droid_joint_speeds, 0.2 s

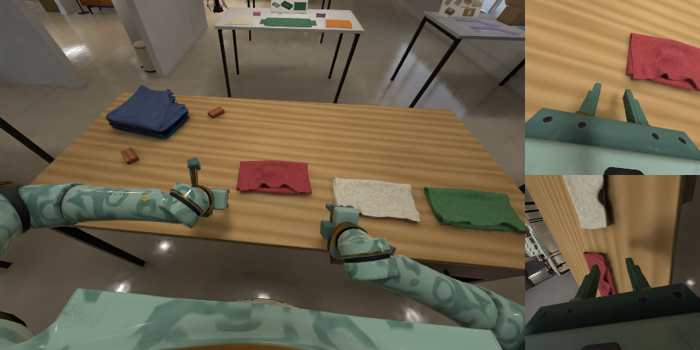R joints 19 42 -61 139 26 -109 13, 361 -161 931, 69 0 -72, -72 -1 -69, 46. L joints 57 48 -89 131 46 -101 -61, 410 170 930, 61 -1 -79, 0 -100 1, 41. Torso joints 392. Base. Camera 122 6 1421, 60 5 -80, 8 -100 0

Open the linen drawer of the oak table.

[-0.01, 0.03, 0.00, 0.01, -0.01, 0.02, 0.00, 0.58, 0.00, -0.02, 0.00, 0.01, 0.01, -0.04, 0.02, 0.63, 0.000, -0.010, -0.027, 0.00]
